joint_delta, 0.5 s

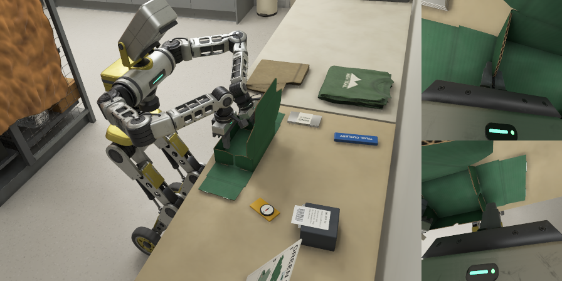R joints 103 33 -94 89 -80 94 -124, 480 -140 954, 0 0 -100, 0 -100 0, 0. L joints 91 39 -106 109 -121 68 -99, 494 142 818, 44 1 -90, 3 -100 1, 2. Torso joints 331. Base. Camera 1005 -1095 1889, -40 65 -64, 89 45 -10

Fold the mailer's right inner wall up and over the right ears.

R453641554525542447394500 L490499492500482497516498 B500500500
